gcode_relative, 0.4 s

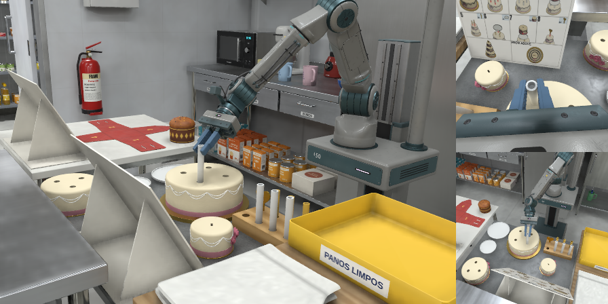R 693 -22 194, 78 19 -60, 25 -97 1, 17. Base. Camera 1356 993 557, -57 -77 -29, -81 59 2

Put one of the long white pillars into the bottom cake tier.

G91 G1 X-0.5 Y0.5 Z-45.3 A0.0 B0.0 C0.0 S0.1
